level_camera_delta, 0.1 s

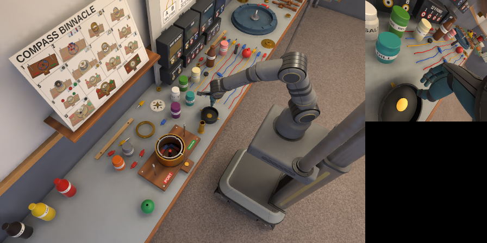R 168 1005 748, -5 98 -18, 26 19 95, 16, tips 12 25 104, 20 53 105, 5 53 105. Base. Camera 1069, 1 85 53, 100 -1 0

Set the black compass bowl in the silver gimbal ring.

R500519500500500500501t500500500i500500500m500500500 B500500500
